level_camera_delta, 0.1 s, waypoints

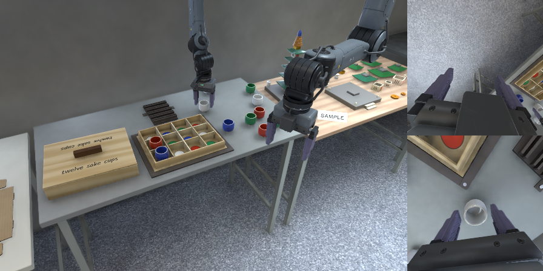R -1 723 1201, 0 100 0, -95 0 32, 66. L 223 502 607, 0 100 0, -78 0 62, 94. Base. Camera 770, 0 61 79, 100 0 0

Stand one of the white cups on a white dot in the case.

R499500500500500500460 L500500500 B500500500
